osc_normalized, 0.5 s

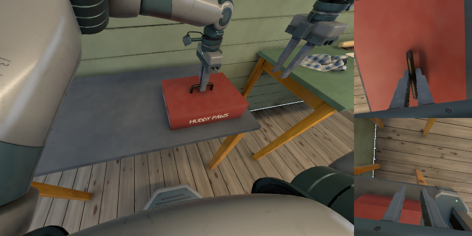R 480 -502 201, 0 0 -100, -100 -4 0, 34. L 549 -214 116, 0 0 -100, 100 4 0, 14. Base. Camera 129 -17 459, 61 -11 -79, -18 -98 0

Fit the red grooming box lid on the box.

[0.000, 0.000, 0.000, 0.000, 0.000, 0.000, 0.47, 0.001, -0.003, 0.022, 0.000, 0.000, 0.000, 0.28, 0.000, 0.000, 0.000]
